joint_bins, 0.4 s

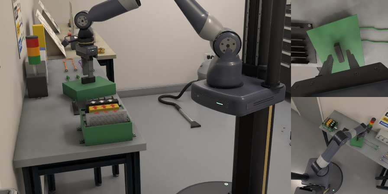R joints 38 51 59 0 69 -35, 508 -353 90, 0 0 -100, -5 -100 0, 40. Torso joints 533. Base. Camera 1221 1018 493, -56 -76 -32, -80 60 -2

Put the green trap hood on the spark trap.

128 134 132 128 118 128 92 128 128 128 128
